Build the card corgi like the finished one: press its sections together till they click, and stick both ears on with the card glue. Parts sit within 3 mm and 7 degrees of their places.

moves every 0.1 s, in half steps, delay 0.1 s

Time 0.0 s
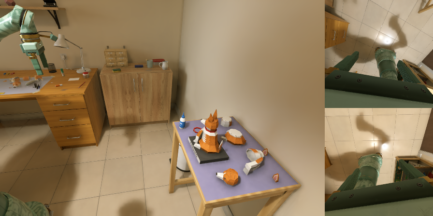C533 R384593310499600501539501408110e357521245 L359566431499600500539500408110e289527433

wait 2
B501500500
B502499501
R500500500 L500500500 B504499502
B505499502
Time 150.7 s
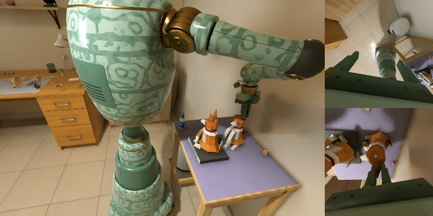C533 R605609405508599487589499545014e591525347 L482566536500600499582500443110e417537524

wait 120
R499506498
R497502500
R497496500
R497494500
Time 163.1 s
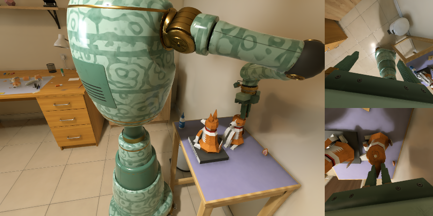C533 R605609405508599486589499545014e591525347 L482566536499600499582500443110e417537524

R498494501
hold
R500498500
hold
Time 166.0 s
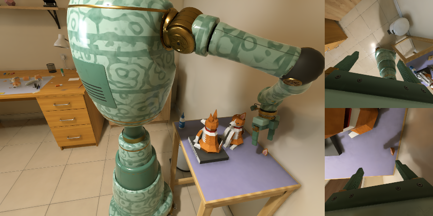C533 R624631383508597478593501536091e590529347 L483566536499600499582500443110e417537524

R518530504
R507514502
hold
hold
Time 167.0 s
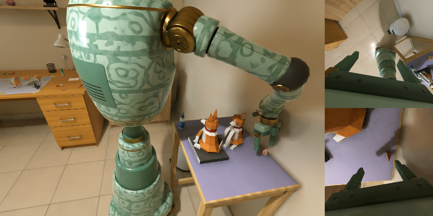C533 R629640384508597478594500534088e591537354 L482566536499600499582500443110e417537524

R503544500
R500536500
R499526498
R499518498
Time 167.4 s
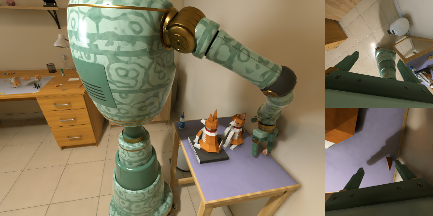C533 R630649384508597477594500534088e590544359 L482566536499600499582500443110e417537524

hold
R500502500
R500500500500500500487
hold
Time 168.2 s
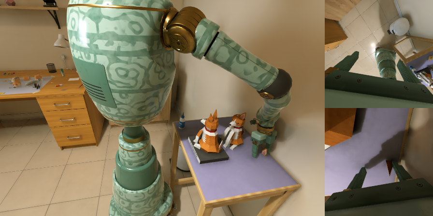C533 R630652384508597477594500534075e589546361 L482566536499600499582500443110e417537524

R500500500500500500486
hold
hold
R499498498500500500487
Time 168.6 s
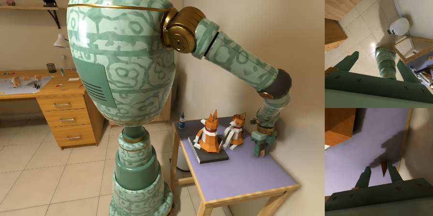C533 R630652384508597477594500534047e589546361 L482566536499600499582500443110e417537524

hold
hold
R500500500500500500486
hold
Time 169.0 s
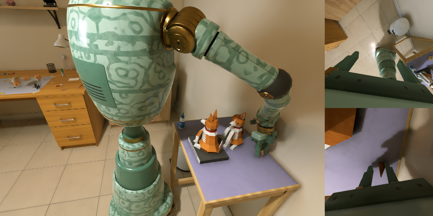C533 R630651384508597477594500534034e589546361 L482566536499600499582500443110e417537524

hold
hold
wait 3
R499496498
R499494498
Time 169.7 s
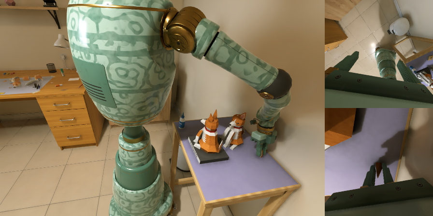C533 R630652384508597477594500534020e589546361 L482566536499600499582500443110e417537524

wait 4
R500498500
hold
hold
hold
R500500500500500500494
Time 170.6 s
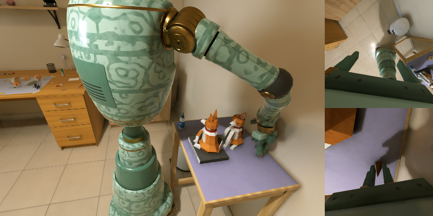C533 R630651384508597477594500534020e589546360 L482566536499600499582500443110e417537524

hold
R498498501500500500495
hold
R499490498500500500496
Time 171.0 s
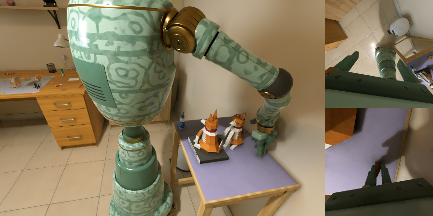C533 R630651384508597477594500534014e589546360 L482566536499600499582500443110e417537524

R499474498502500499504
R496450501499500498500
R491426504496500498500
R490410513494498499500
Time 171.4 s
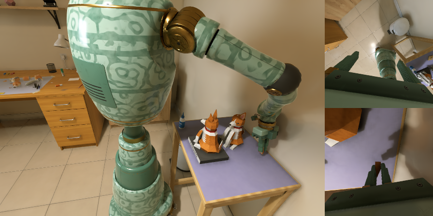C533 R629643384509597477594499534014e590541357 L483566536499600499582500443110e417537524

R490402520490496497500
R489404528489494496500
R487406540489494496500
R485412549488494497500
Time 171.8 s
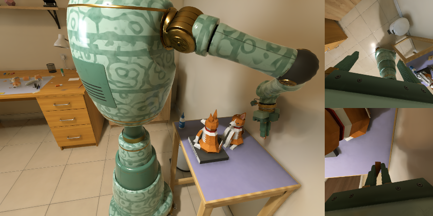C533 R627622390513595471593499537014e592531351 L482566536499600499582500443110e417537524

R479418558488494497500
R470428563488494497500
R459438569486494495500
R443454568488494494500
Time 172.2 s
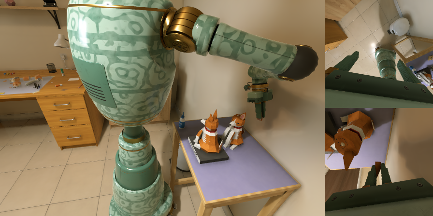C533 R621604402517592464591499542014e593529355 L482566536499600499582500443110e417537524

R427468560489494496500e512508556
R423488544490496497500
R430510520494498499500
R448524504
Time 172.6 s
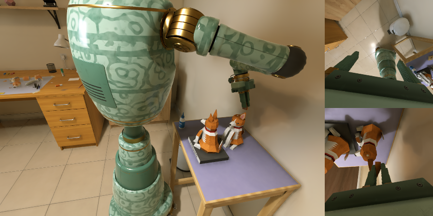C533 R606599414522588458589499545014e596531366 L482566536499600499582500443110e417537524

R476528495498500501500
R494522495
R499510498
R500502500
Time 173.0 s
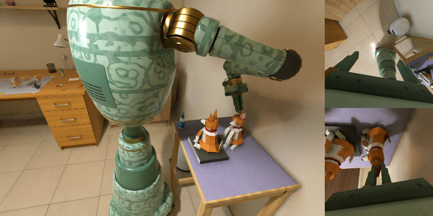C533 R601605413522588457589500545014e595534368 L483566536499600499582500443110e417537524

hold
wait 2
R493512498
R490522497498498501500
R493522498
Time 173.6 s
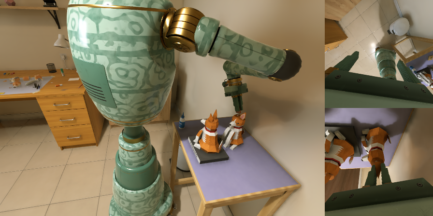C533 R601606413522588457589500545014e595534368 L482566536499600499582500443110e417537524

R498516497
R500512497
R501514494
hold
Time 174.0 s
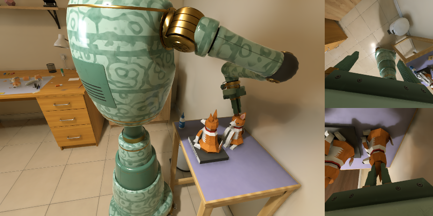C533 R600609413522587457589500546014e595536369 L482566536500600499582500443110e417537524

hold
R501514494
hold
hold
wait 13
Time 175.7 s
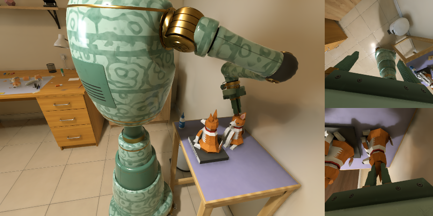C533 R600609413523587457589500546014e595536369 L482566536500600499582500443110e417537524

hold
hold
hold
hold
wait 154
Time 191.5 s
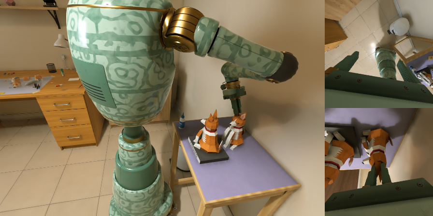C533 R601609413523587457589500546014e595536369 L482566536500600499582500443110e417537524

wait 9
R498508497
R497502500
R497498502
R495496504
R497496502
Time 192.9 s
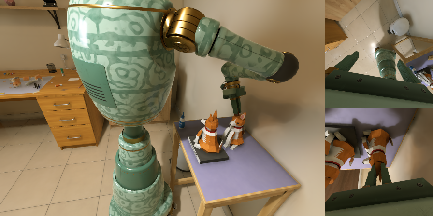C533 R600608413522587457589501546014e595536369 L483566536499600499582500443110e417537524

R498496501
hold
hold
hold
R504482499
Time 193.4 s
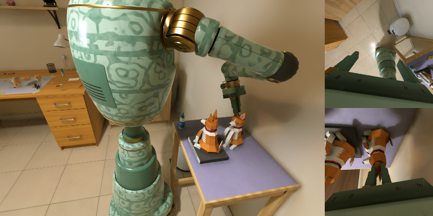C533 R600608413522588457589501546014e595536369 L482566536499600499582500443110e417537524

R514464499
R542466493503502500500
R570480480506504501500
R581502461510504503500
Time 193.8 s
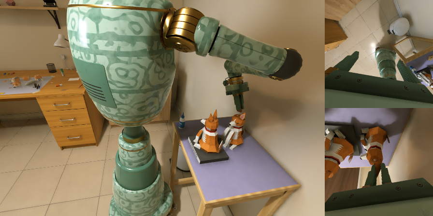C533 R604603413521588457589501546014e596533367 L482566536500600499582500443110e417537524

R578524444511504504500
R564542432512506503500
R549558428512506503500
R535570433512506503500
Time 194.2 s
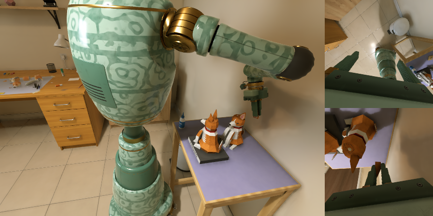C533 R621607402517592463591500542014e594530357 L483566536499600499582500443110e417537524

R524580439514506505500
R516592445514506505500
R513596455511506504500
R511598469511504504500
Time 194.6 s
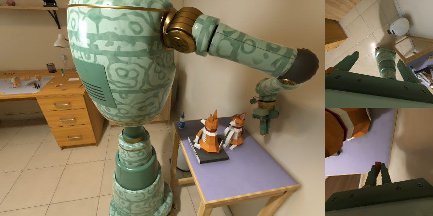C533 R627625388511595472593500537014e592531352 L482566536500600499582500443110e417537524

R508596481510504503500
R506580491
R503558498
R501538502
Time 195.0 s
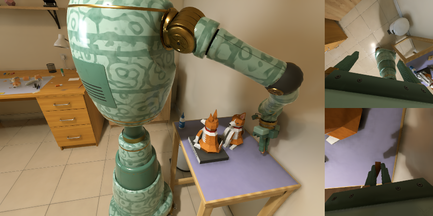C533 R630645383508597477594500534014e590541357 L483566536499600499582500443110e417537524

R498522501
hold
R500502500501500502500
R500500500
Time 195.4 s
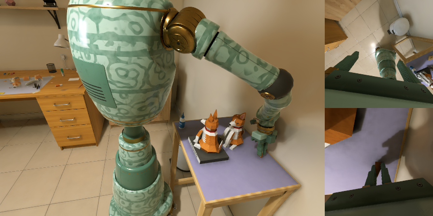C533 R630651383509597477594500534014e589546360 L482566536499600499582500443110e417537524

hold
hold
hold
R500500500500500500511
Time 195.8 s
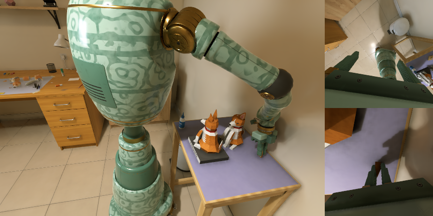C533 R630651383508597477594500534014e589546360 L482566536499600499582500443110e417537524

hold
hold
hold
R497488500
R499470498
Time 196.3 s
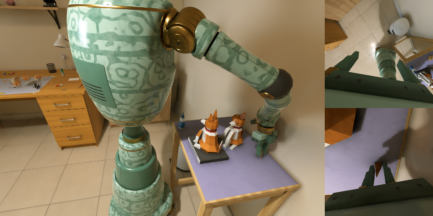C533 R630651384508597477594500534025e589546360 L482566536499600499582500443110e417537524

R500446500
R497426500
R494412499499500498540
R489400498498498497500
